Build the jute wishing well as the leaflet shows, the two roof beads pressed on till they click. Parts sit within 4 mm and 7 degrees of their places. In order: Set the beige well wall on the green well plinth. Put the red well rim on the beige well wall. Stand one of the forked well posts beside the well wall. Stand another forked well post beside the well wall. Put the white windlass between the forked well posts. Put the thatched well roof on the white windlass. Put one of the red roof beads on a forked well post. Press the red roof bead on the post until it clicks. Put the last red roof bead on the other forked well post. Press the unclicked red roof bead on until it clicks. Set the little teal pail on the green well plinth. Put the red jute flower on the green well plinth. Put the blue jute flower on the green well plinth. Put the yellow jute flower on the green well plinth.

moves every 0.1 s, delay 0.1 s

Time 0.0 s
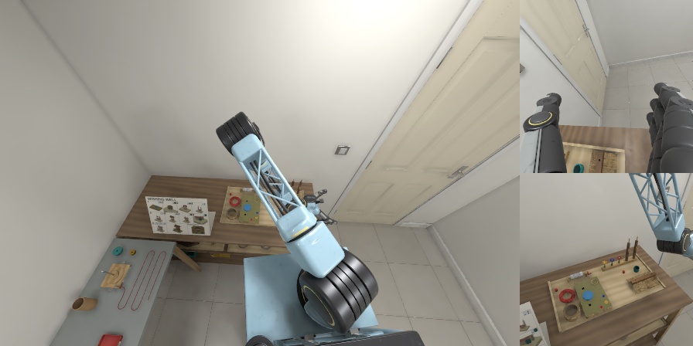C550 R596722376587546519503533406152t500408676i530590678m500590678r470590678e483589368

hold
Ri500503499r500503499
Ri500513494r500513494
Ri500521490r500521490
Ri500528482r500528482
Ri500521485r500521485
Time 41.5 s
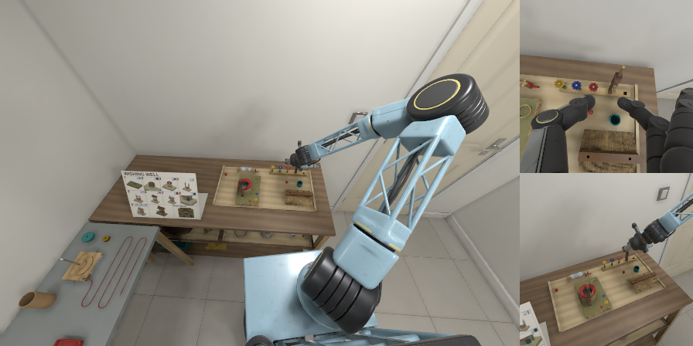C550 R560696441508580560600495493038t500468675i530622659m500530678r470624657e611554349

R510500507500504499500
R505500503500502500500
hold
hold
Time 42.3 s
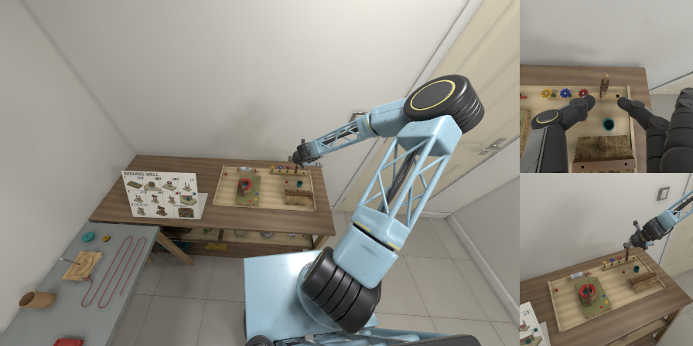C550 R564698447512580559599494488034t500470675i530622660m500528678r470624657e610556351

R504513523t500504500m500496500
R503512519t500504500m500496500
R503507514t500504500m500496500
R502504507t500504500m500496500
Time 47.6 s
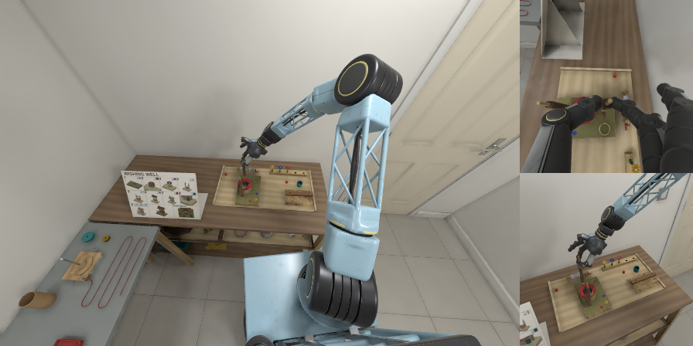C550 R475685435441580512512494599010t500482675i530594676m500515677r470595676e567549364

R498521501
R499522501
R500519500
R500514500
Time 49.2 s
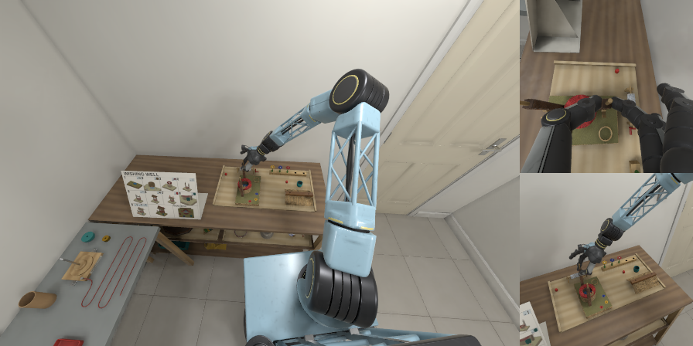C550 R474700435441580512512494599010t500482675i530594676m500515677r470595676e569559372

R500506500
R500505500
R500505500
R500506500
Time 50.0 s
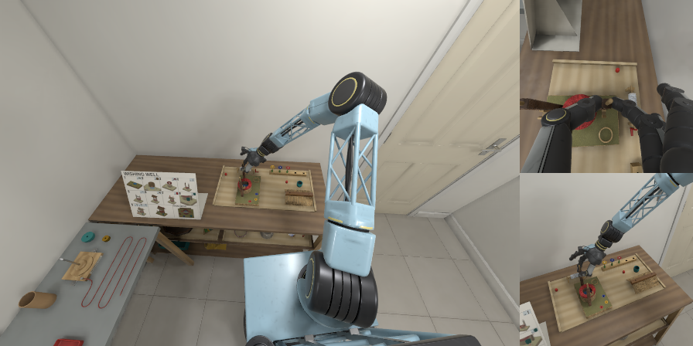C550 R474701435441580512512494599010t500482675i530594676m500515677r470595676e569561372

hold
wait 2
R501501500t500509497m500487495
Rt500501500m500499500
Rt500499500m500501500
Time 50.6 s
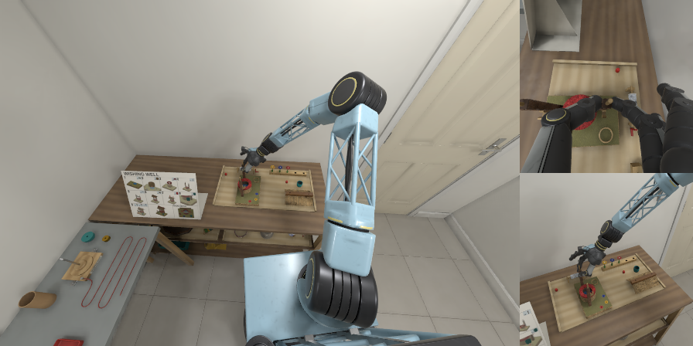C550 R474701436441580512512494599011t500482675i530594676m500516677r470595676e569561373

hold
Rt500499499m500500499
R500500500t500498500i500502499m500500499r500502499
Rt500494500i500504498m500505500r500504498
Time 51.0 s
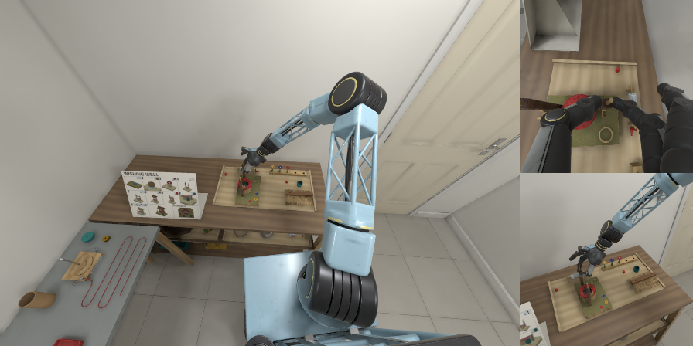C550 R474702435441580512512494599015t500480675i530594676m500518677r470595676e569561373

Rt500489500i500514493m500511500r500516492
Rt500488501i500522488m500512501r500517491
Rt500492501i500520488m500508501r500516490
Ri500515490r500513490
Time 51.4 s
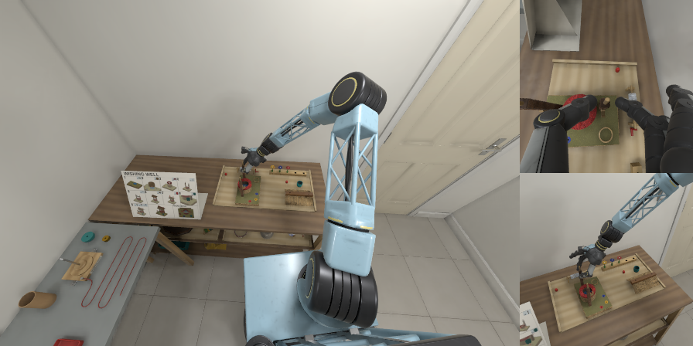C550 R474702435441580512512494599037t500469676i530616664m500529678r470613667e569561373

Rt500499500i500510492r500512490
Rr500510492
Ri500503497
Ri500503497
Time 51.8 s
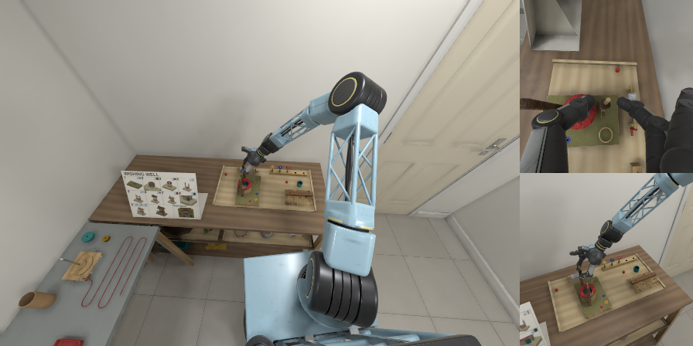C550 R474702435441580512512494599037t500468676i530622660m500529678r470624658e569561373

Rr500501499
R501499500t500499500i500505496m500502500
R508496499500500499500t500497500m500503500
R516493500500500497500i500503497
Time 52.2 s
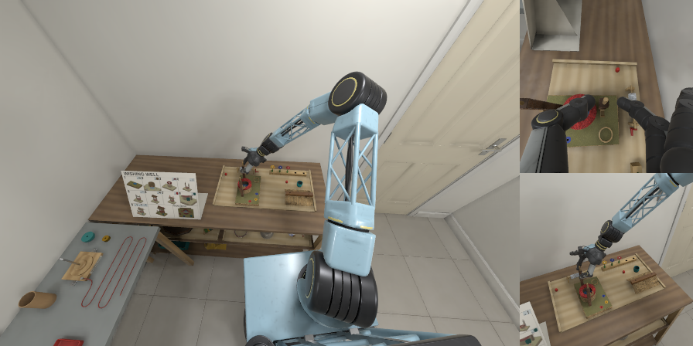C550 R475701435441580512512494599039t500468676i530624658m500530678r470624657e569560372

R522497511500500493500
R522505524500499488500
R515512534499499484500e442495503
R508514536499500481500e437502506
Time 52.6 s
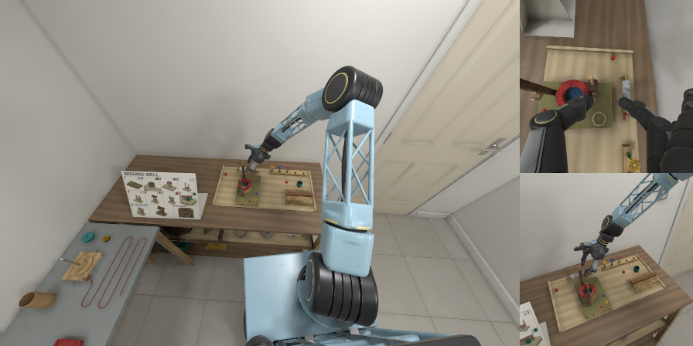C550 R484703443453587511510493599043t500466676i530625657m500532678r470624657e557556371

R501516534500500480500e437510508
R495517533501500481500e438516508
R488520530501500481500e438523508
R482522526501500480500e438529508
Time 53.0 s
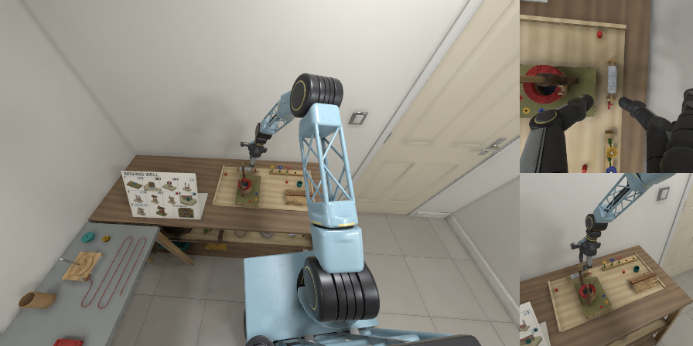C550 R483710457476597510508491599043t500466676i530625657m500532678r470624657e534562375

R476525518501500481500
R472527509501500483500
R477524501501500488500
R486517497501500493500
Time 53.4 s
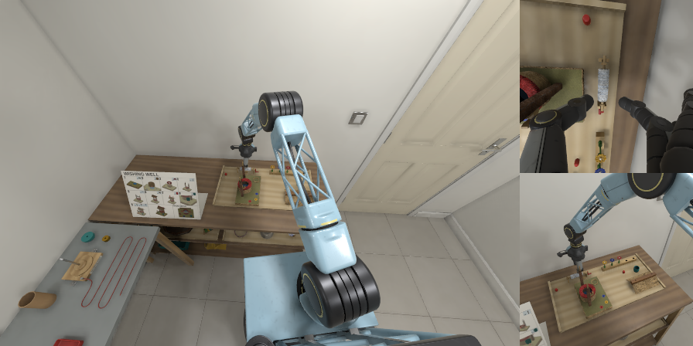C550 R474720461497599510506490599043t500466676i530625657m500532678r470625657e511574376

R495510498501500496500
R498505498
R497503498
hold
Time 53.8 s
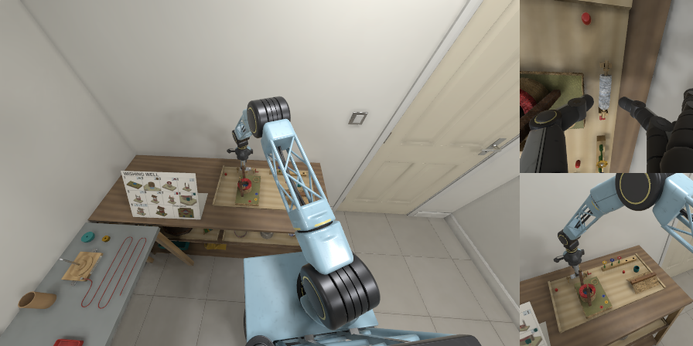C550 R473723461501599511506489599043t500466676i530625657m500532678r470625657e507577375

hold
R500507500t500501500m500498500
R499515500t500504500m500495500
R499523500
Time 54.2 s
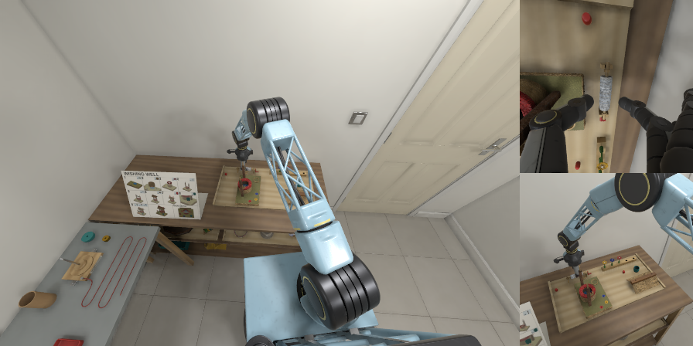C550 R472726461501599511506489599041t500466676i530625657m500530678r470625657e506579376

R499524501t500504500m500495500
R499520501t500504500m500495500
R500514501t500504500m500495500
R500507500t500504500m500495500
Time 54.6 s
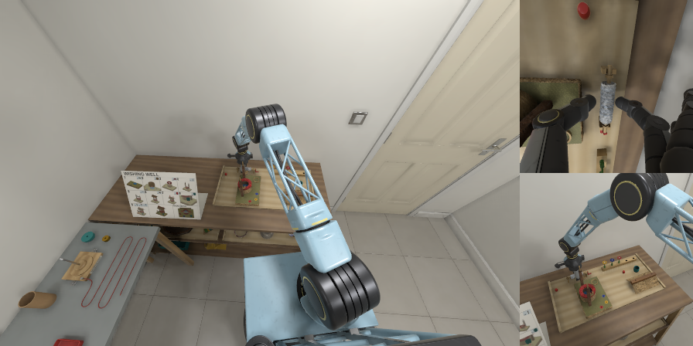C550 R472735461501599511506489599029t500472676i530625657m500524678r470625657e504585378

Rt500504500m500495500
Rt500504501m500495500
Rt500504501m500500499
R501500500t500504500m500500499
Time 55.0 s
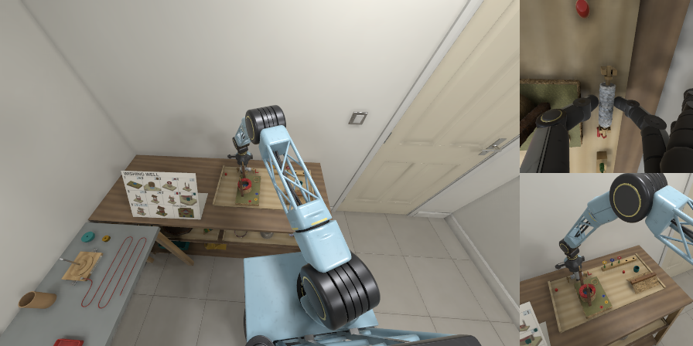C550 R472735461501599511506489599024t500475676i530625657m500522679r470625657e504586378

Rt500506500
Rt500504498i500498502m500491498r500499501
Rt500507497i500493506m500484495r500494505
R500498500t500510496m500478493r500493506
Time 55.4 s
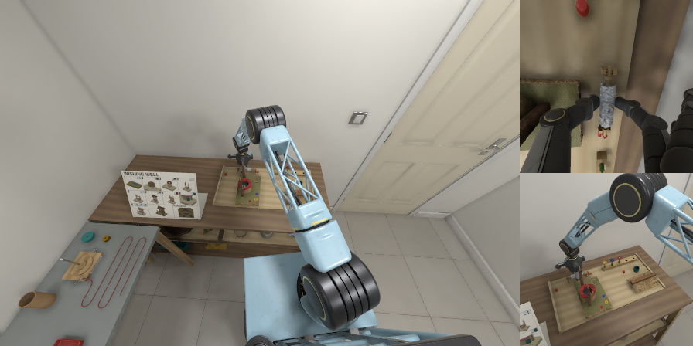C550 R472735461501599511506489599021t500477676i530622660m500521678r470622659e505586378

R501490500i500492506m500481493r500492506
R504480499500498500500t500511496i500492506r500492506
R515474497500493500500i500492506r500492506
R528473495500488500500i500492505r500492505
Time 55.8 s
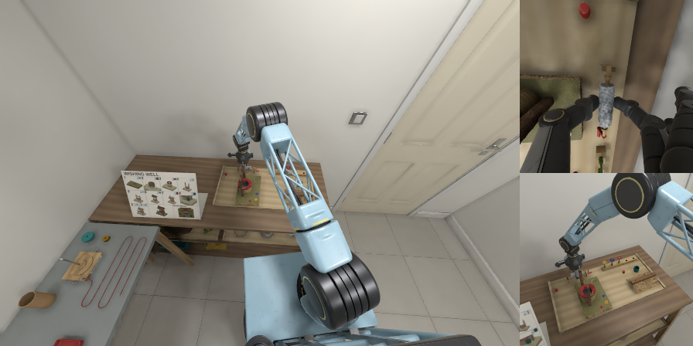C550 R475728461501599511502489599020t500477676i530614666m500520678r470614665e507580377

R535473493500483500500i500492505r500492505
R536473491500481500500i500492505r500492505
R532473489499481500500i500492505r500492505
R530474489499481500500i500492505r500492505
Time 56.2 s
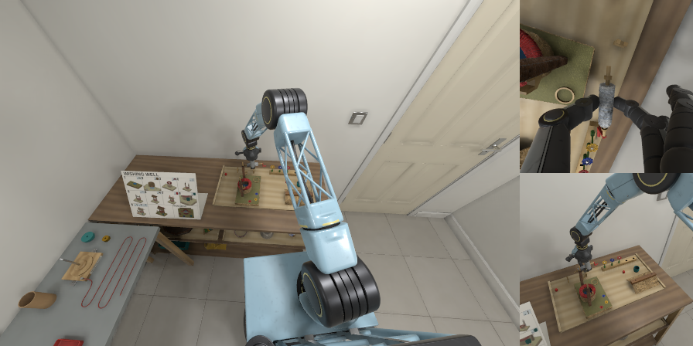C550 R488717457498599512477488596020t500477676i530604672m500520678r470604671e522567375

R527475488499481500500i500493504r500491504
R524475487499480500500
R520475485499480500500r500495502
R517475484499481500500
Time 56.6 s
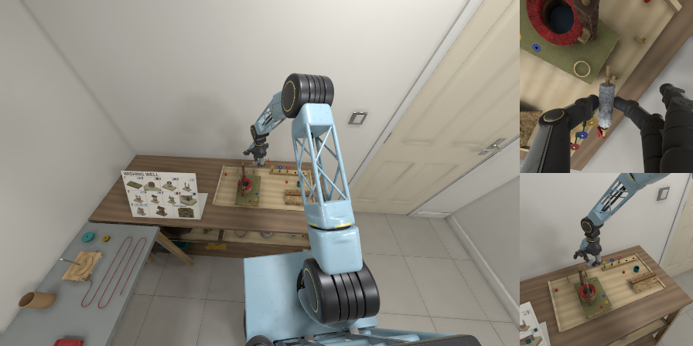C550 R498707452495599510450488586020t500477676i530598675m500520678r470596675e536556371

R513475482499481500500
R510475480500481500500
R504477476500481500500
R499480474499481500500
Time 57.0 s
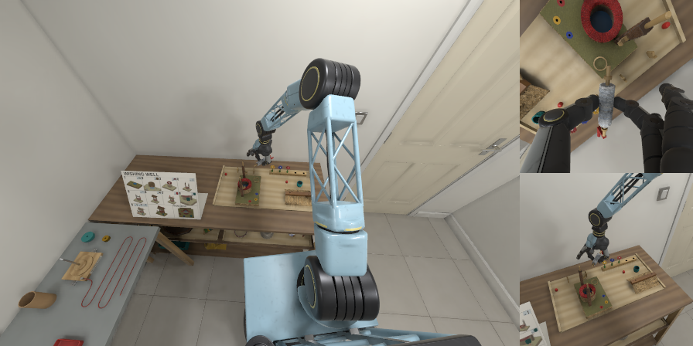C550 R502697443492599509428488569020t500477676i530598675m500520678r470595676e546547365

R491485473499481500500
R485491472499480500500e511490492
R478497472499480500500
R475503474499481500500
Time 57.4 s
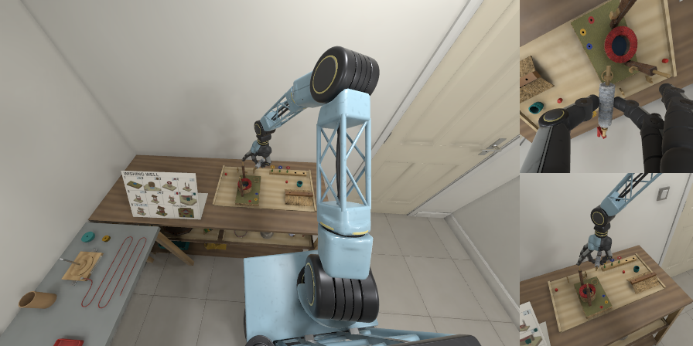C550 R497693432490599506412489546020t500477676i530598676m500520678r470595676e550542361

R471510476499481500500
R470515476499481500500
R469520478500481501500
R471524482500483501500
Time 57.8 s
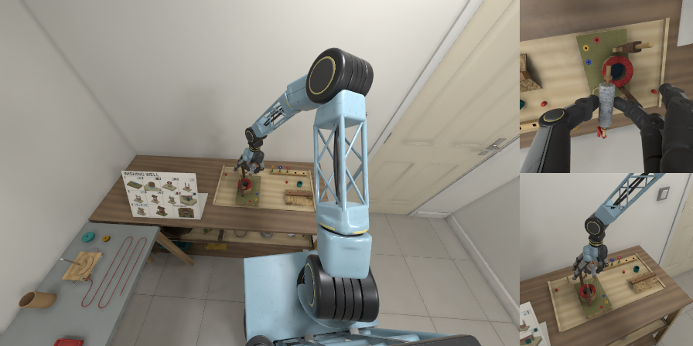C550 R485699422489599503403489520020t500477676i530598675m500520678r470595676e546545363

R478521488500487500500
R487516493500492500500
R494509497
R498505498500499501500
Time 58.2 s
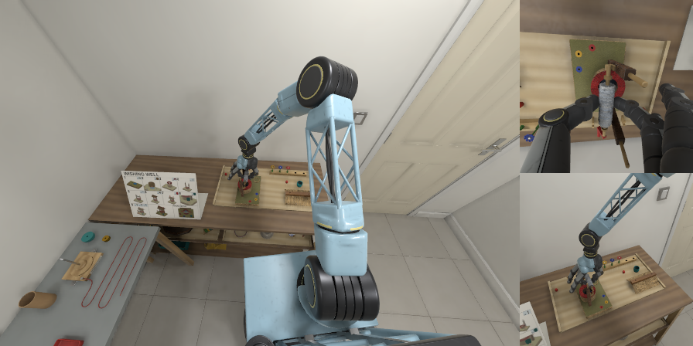C550 R478706418489599501401489507020t500477676i530598675m500520678r470595676e542550367

R499502500500499500500
R499501500500499500500
R500500500
hold
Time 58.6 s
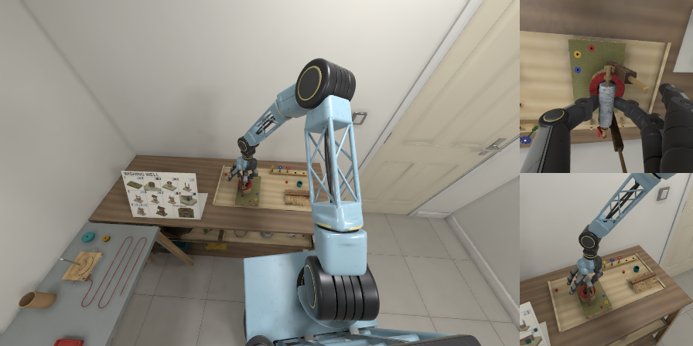C550 R478706418489599501401489506020t500477676i530598675m500520678r470595676e542551368

hold
hold
hold
hold
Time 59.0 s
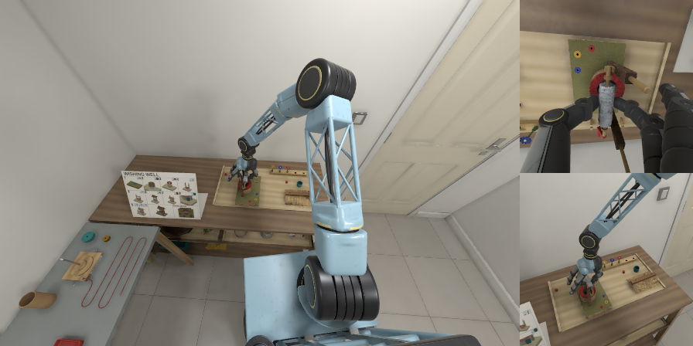C550 R478706418488599501401488506020t500477676i530598675m500520678r470595676e542551367

hold
hold
hold
hold
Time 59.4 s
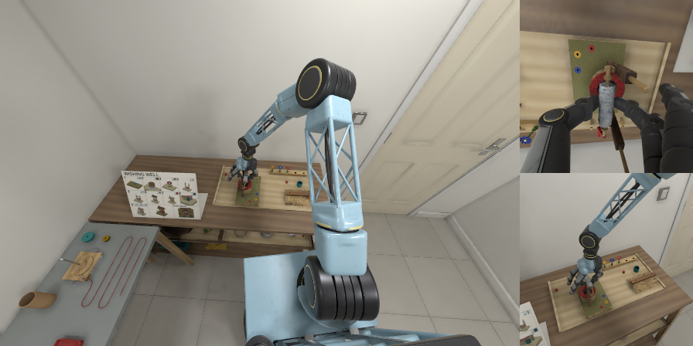C550 R478706418488599501401488506020t500477676i530598675m500520678r470595676e542551368

hold
hold
hold
hold
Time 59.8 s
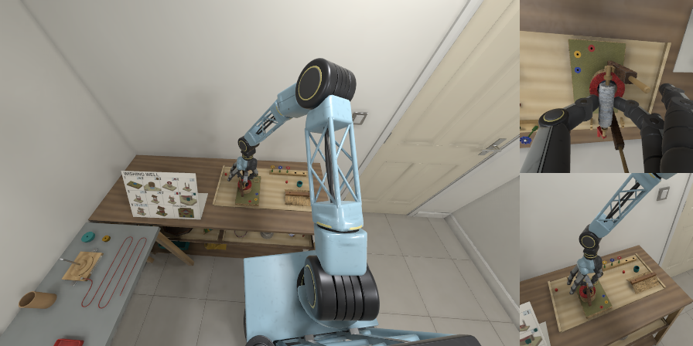C550 R478706418488599501401488506020t500477676i530598675m500520678r470595676e542551368

hold
hold
hold
hold
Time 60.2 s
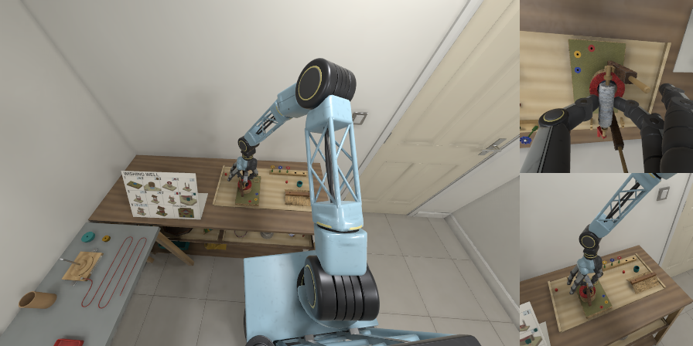C550 R478706418488599501401488506020t500477676i530598675m500520678r470595676e542551368

hold
hold
hold
hold
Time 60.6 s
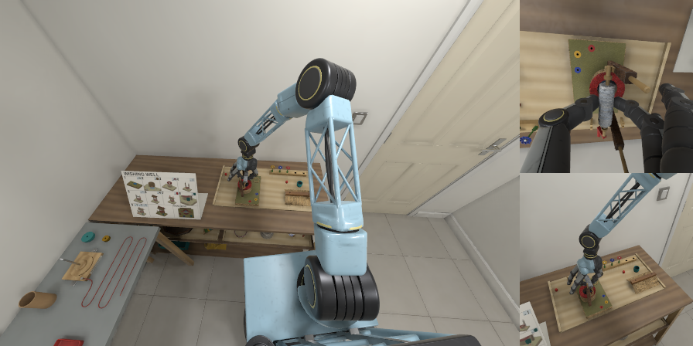C550 R478706418488599501401488506020t500477676i530598675m500520678r470595676e542551368

hold
R499500500
R497501500
R495502500
R495503500501499500500t500512495i500499500m500483494
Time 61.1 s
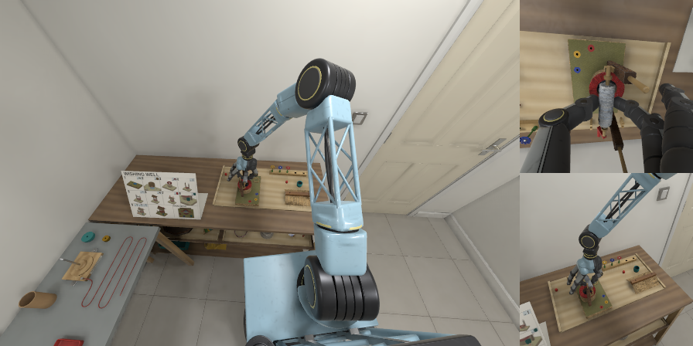C550 R477707418488599501401488506020t500477676i530598675m500520678r470595676e542551368

R497504500
R499505499
R501505500t500511496i500498501
R501506500
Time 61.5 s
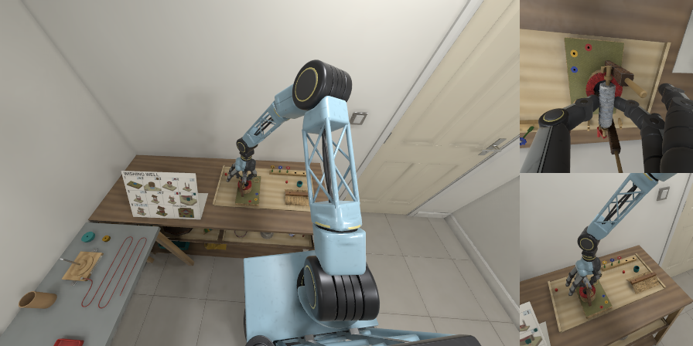C550 R476708418488599502401488505020t500478675i530596676m500521678r470595676e540552368

R500506500
R500506500
R500506500
R500505500
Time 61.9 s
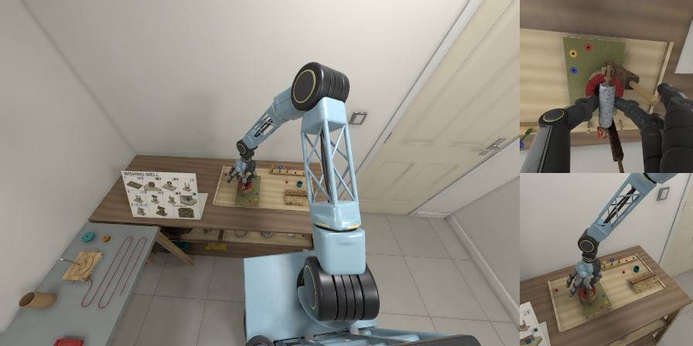C550 R476711418489599502401488505020t500478675i530595677m500520678r470595676e540554370

R500503500
R500500500
hold
hold
hold
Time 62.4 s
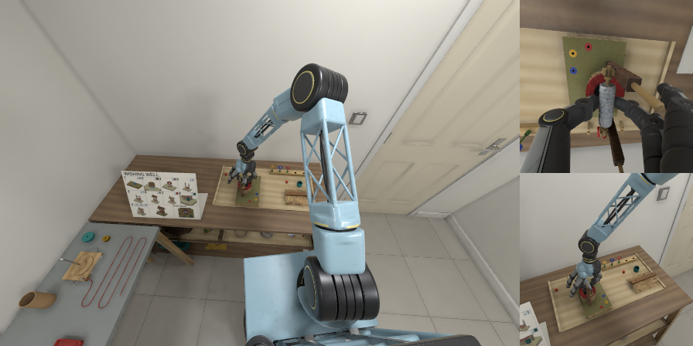C550 R476712418488599502401488505021t500477675i530595677m500521678r470595676e539554370

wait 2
Rt500510496m500484494
Rt500504499m500493498
Rt500499500m500500501
Rm500501500
hold
Rt500499500m500501499
Rt500498500m500502500
Rt500494500i500505497m500506500r500505497
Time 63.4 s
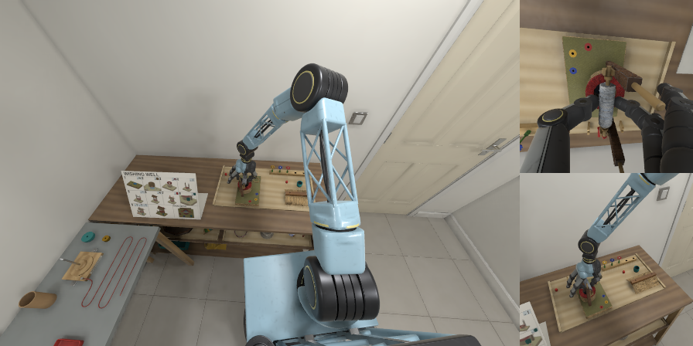C550 R476712418488599502401488505024t500475676i530595677m500523678r470595676e539554370

Rt500490500i500517491m500509500r500517491
Ri500517491r500520489
Rt500494500i500516490r500517489
Rt500498500i500512491r500514490
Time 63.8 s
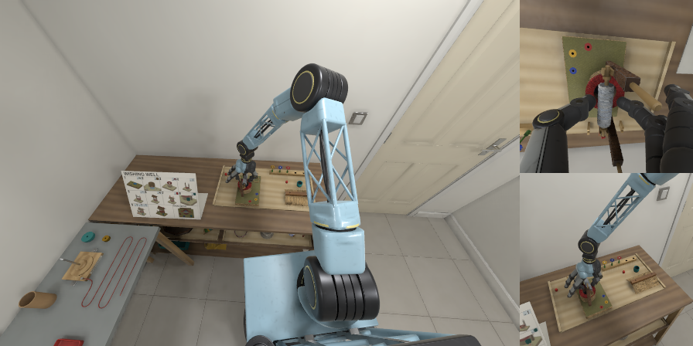C550 R476712418488599502401488505041t500467676i530610669m500531678r470611667e539554370

Ri500510492r500511492
Ri500510492
Rr500504497
Ri500504496
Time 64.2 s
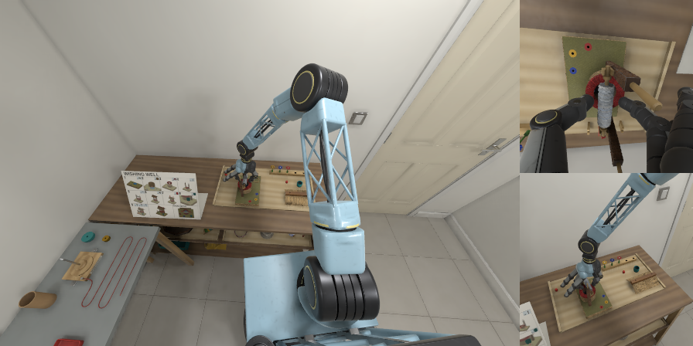C550 R476712418488599502401488505043t500466676i530623659m500532678r470624658e539554370

Rr500501499
Rm500499500
R502491499500501500500t500502500i500501500m500496499
R504480498499503500500t500501500i500501500m500499500
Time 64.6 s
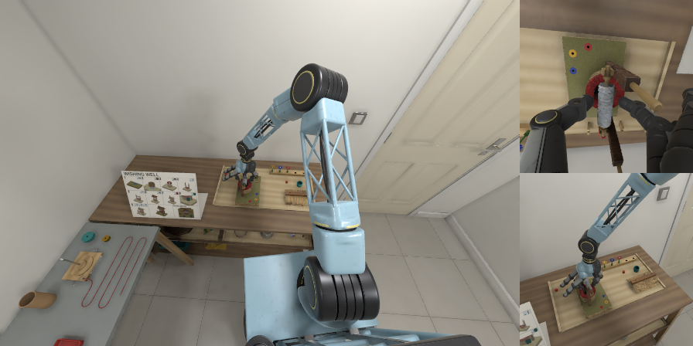C550 R476712418488599502401488505043t500466676i530624657m500532678r470623658e540553369

R514470493499507501500r500502498
R526467486498513503500
R534471480497517504500
R537480477496519504500r500503497
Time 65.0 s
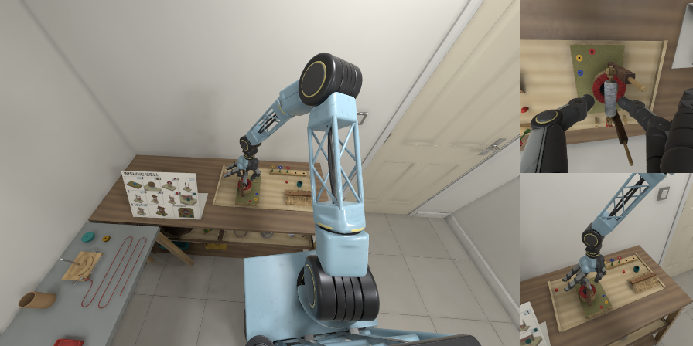C550 R483700414486599502403486519040t500467676i530624658m500530678r470623659e548542360

R538491478496519504500
R538499480496519504500
R539504483496519505500
R538507486496519505500
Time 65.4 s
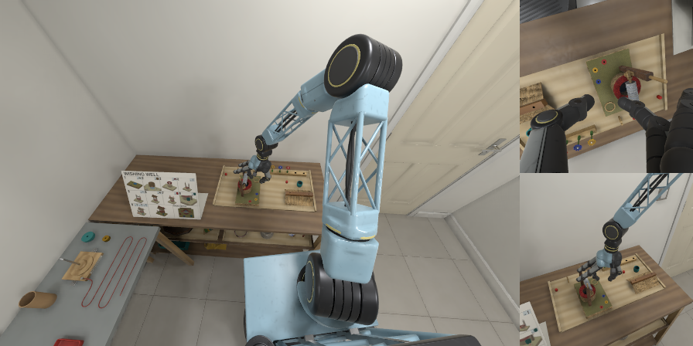C550 R499697406481598502413482545040t500467676i530623658m500531678r470623659e560536354

R537509489496519504500
R536510491496518504500
R535511493496518504500
R536512495496519504500
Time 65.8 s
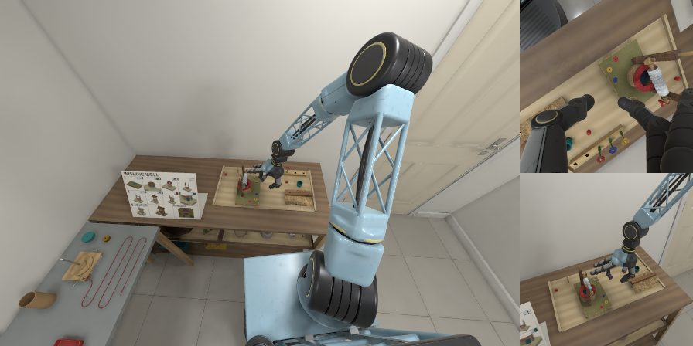C550 R514700401475597503429480568040t500467676i530623658m500531678r470623659e572536352

R536512496496519504500
R536513497496519504500
R537513498497519504500
R537513499497519504500
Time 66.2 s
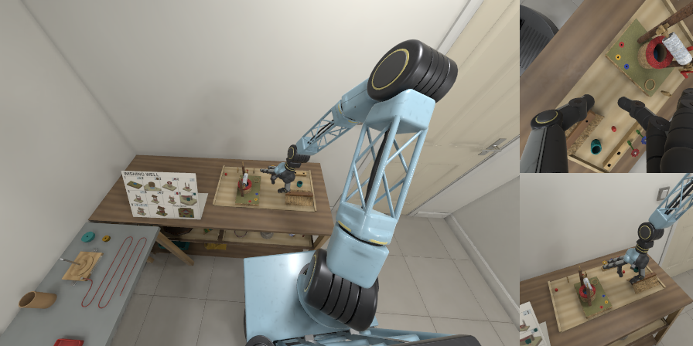C550 R528705400470595505452481585040t500467676i530623658m500531678r470623659e585540351

R537513500497519504500
R539513502497519504500
R541514503497519504500
R543515503497518504500
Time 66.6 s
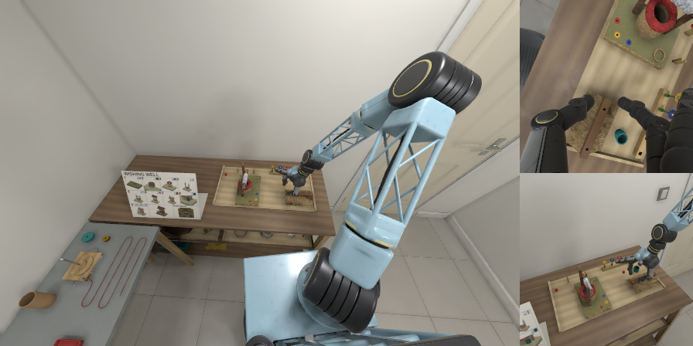C550 R546712401466594510481483597040t500467676i530623658m500531678r470623659e600545348

R544516504497518504500
R544516506497517503500
R536514506497513503500
R525512504498509502500
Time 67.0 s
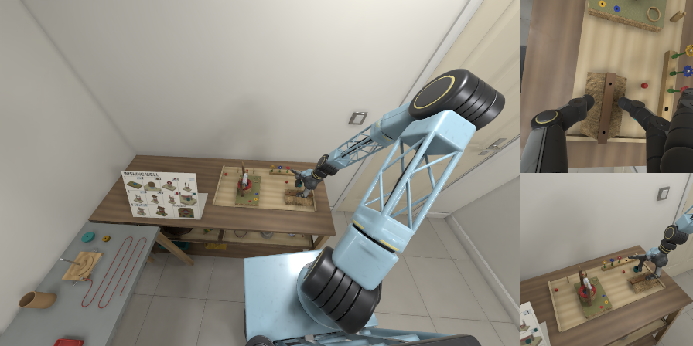C550 R562717403464592514503487599040t500467676i530623658m500531678r470623659e614553345

R513508502
R506504502500502500500
R502501501
hold
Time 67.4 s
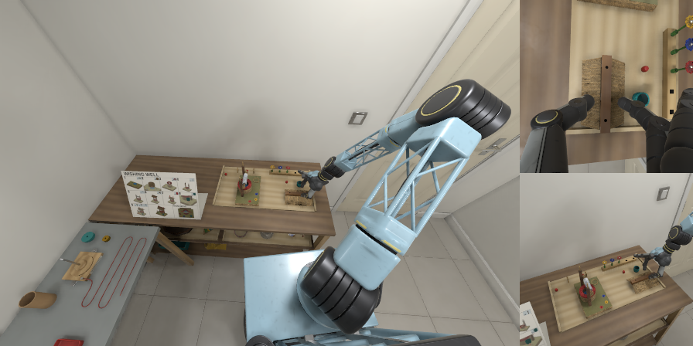C550 R567720404464592514510488599040t500467676i530623658m500531678r470623659e617555345

hold
hold
R498507501t500502500m500497500r500502498
R496515502t500505500m500495500
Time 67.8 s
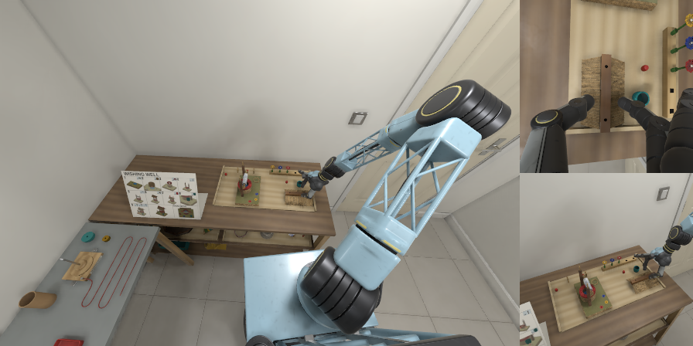C550 R567721404464592515510488599040t500467676i530623658m500530678r470622659e617556345

R494521503m500495500
R493522503t500505500m500495500
R495519502t500505500m500495500
R497514501t500505500m500495500
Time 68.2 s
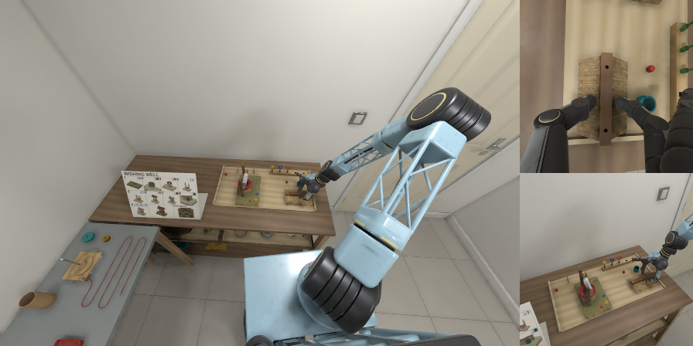C550 R565729405464592514510488599029t500472676i530623658m500524678r470621660e618563351

R498507500t500505500m500495500
R499502500t500505500m500495500
Rt500505500m500495500
Rt500505500m500499500
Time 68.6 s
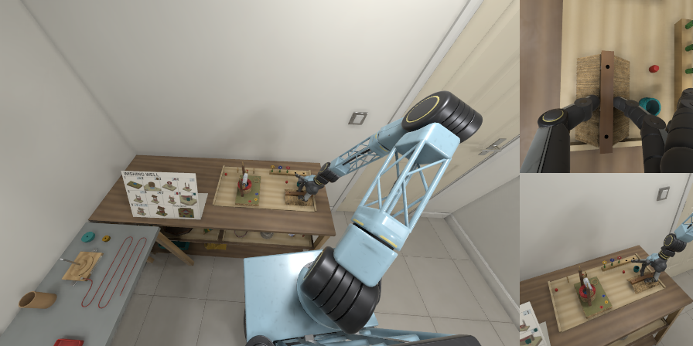C550 R564731405464592514510488599021t500478677i530623658m500522679r470621660e617565352

Rt500505500
Rt500506500
R500501501501500500500t500507499m500499499
R500501501t500507499
Rt500508499
hold
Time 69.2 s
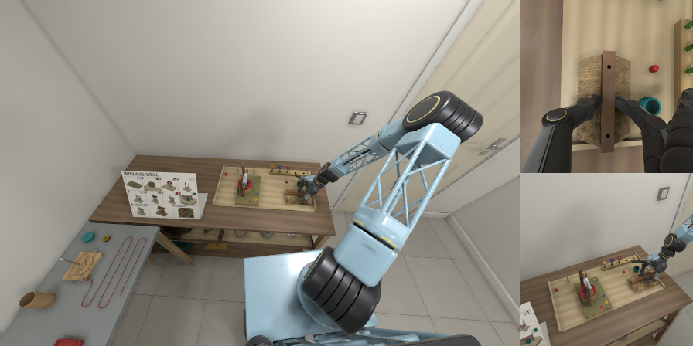C550 R564731405464592515510488599020t500480677i530623658m500524679r470621660e618565352

Rt500508499
Rt500508499
Rt500509499
Rt500509498
Rt500508497i500501499m500490497
Rt500516492i500498502m500476491r500499500
R500500501t500524487i500494505m500463483r500496503
